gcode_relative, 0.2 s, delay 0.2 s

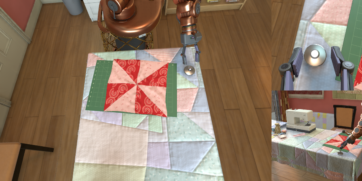R 438 345 83, 67 12 -74, 19 -98 1, 50. Camera 890 116 759, -41 -6 -91, 2 100 -7

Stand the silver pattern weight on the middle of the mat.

G91 G1 X4.4 Y1.5 Z-17.4 A-0.1 B0.0 C0.0 S41.8
